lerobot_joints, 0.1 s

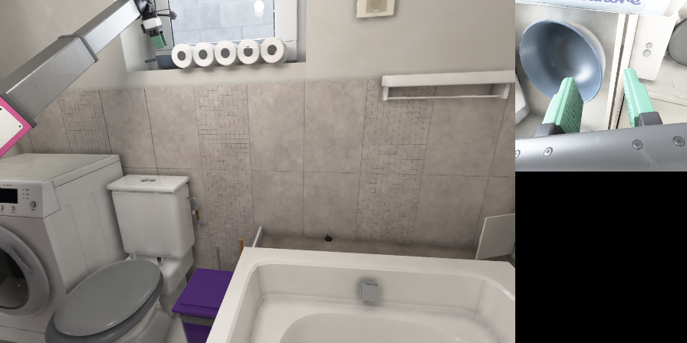R joints -85 122 283 296 -6 -104 -111, 50 998 921, 13 29 -95, 25 -93 -25, 46. Camera 728 -230 754, -20 93 -31, 98 20 -4
{"j1.pos": -84.8, "j2.pos": 122.2, "j3.pos": 282.7, "j4.pos": 295.9, "j5.pos": -6.2, "j6.pos": -104.5, "j7.pos": -111.3, "grip.pos": 49}

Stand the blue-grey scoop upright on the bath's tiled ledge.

{"j1.pos": -83.7, "j2.pos": 122.2, "j3.pos": 284.2, "j4.pos": 297.3, "j5.pos": -6.0, "j6.pos": -104.3, "j7.pos": -112.2, "grip.pos": 49}
